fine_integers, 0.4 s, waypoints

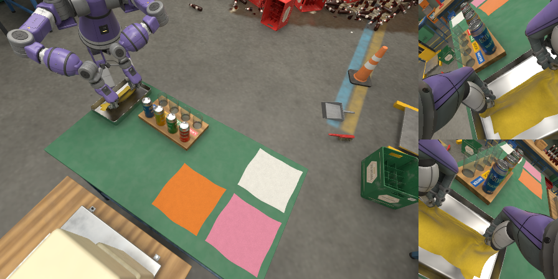R 541 -163 71, -25 -11 -96, 86 42 -27, 0, tips 12 45 122, 20 53 126, 4 57 124, -13 50 122. L 483 -23 70, -24 -12 -96, -86 -43 27, 0, tips 16 -38 124, 24 -48 125, 4 -46 125, -12 -47 122. Base. Camera 1480 -214 1035, -41 33 -85, 54 84 6
54096,-16340,7129,-15724,-25185,3427,0,1173,4482,12208,1975,5317,12554,430,5665,12409,-1268,4983,12160,48293,-2259,6955,24633,-15310,-2137,0,1610,-3786,12358,2406,-4793,12497,351,-4585,12486,-1245,-4703,12166,0,0,0

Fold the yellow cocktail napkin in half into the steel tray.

56287,-15298,4841,-15518,-24855,4116,0,1717,5851,11611,1947,3973,11978,465,5228,12237,-1269,5022,12161,50493,-1191,4617,24214,-15073,-2492,0,1715,-5687,11595,1949,-3592,11920,452,-4055,12177,-1243,-4688,12159,-5,6,1
